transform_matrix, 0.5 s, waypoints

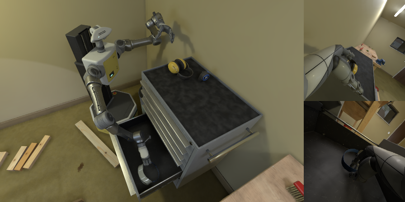R 651 -545 397, 25 -22 -94, 52 -79 32, 12, tips 16 34 134, 26 63 135, 6 61 134, -12 65 131. L 562 84 1142, 0 -91 -40, -99 4 -10, 104, tips 9 10 133, 25 -112 135, 7 -113 135, -11 -113 131. Camera 825 -960 1660, -21 63 -75, 95 32 0
right matrix: 0.816 0.522 0.247 0.651 0.572 -0.789 -0.222 -0.545 0.079 0.323 -0.943 0.397; gripper: 0.012; thumb: 0.016 0.034 0.134; index: 0.026 0.063 0.135; middle: 0.006 0.061 0.134; ring: -0.012 0.065 0.131
left matrix: -0.111 -0.994 0.004 0.562 -0.402 0.041 -0.915 0.084 0.909 -0.103 -0.404 1.142; gripper: 0.104; thumb: 0.009 0.010 0.133; index: 0.025 -0.112 0.135; middle: 0.007 -0.113 0.135; ring: -0.011 -0.113 0.131

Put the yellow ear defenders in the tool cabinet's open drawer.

right matrix: 0.816 0.522 0.247 0.651 0.572 -0.789 -0.222 -0.545 0.079 0.323 -0.943 0.401; gripper: 0.032; thumb: 0.015 0.026 0.134; index: 0.025 0.075 0.136; middle: 0.007 0.075 0.136; ring: -0.012 0.075 0.131
left matrix: -0.112 -0.994 0.004 0.562 -0.401 0.041 -0.915 0.083 0.909 -0.104 -0.403 1.142
